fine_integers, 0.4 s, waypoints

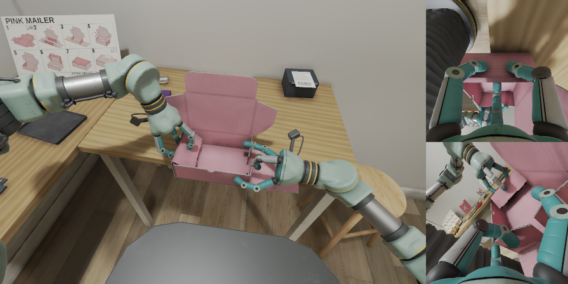R 448 -21 888, 14 99 -3, 21 -6 -98, 87, tips 0 27 98, 66 31 145, -49 25 147. L 493 167 860, -1 -30 -96, 88 44 -15, 38, tips 0 27 146, 23 -14 146, -24 -14 146. Base. Head 8 48. Camera 101 12 1339, 66 9 -75, 14 -99 0
44844,-2113,88819,-16091,-616,-2730,8746,0,2717,9823,6596,3101,14527,-4937,2450,14654,49296,16741,86003,15345,25426,-3933,3823,0,2714,14637,2313,-1372,14636,-2372,-1353,14638,0,0,0,1404,8395

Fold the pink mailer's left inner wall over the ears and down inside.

44899,-2230,88022,-16094,-272,-2375,9048,0,2665,9784,6379,4576,14342,-4789,2541,14662,50323,16642,82595,16031,26680,-696,3664,0,2743,14618,2107,-1547,14632,-2277,-1376,14740,-3,4,3,1411,8393
